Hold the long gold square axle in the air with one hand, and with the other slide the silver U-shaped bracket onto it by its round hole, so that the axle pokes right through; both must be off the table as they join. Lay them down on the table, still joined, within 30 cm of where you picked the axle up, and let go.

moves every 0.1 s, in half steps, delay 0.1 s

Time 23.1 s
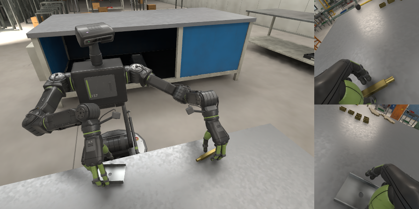C534 R452643348524597499501498400094t515493624i524601626m506601625r490540566l479539560e370622394 L550644368485598489452503588033t515477624i523429626m506430625r490460566l479461560e533631463

hold
Lm501498501
hold
L499504502
hold
R499500502
hold
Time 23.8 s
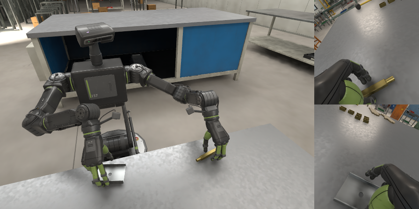C534 R452643347524597499501498400094t515493624i524601626m506601625r490540566l479539560e370622394 L550644368485598489452503588033t515477624i523429626m507430625r490460566l479461560e533631463

R499500502
R497500500 Lm499498502
Lt499499500
R499500502
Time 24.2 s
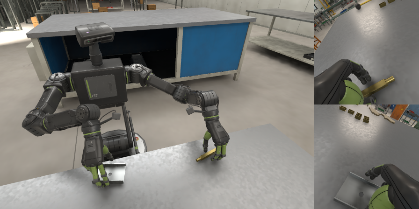C534 R452644347524597499501498400094t515493624i524601626m506601625r490540566l479539560e370623394 L550644368485598489452503588033t515477624i523429626m507430625r490460566l479461560e533631463

hold
Lm500498501
Lt501501500
hold
R497498500
R497500500
hold
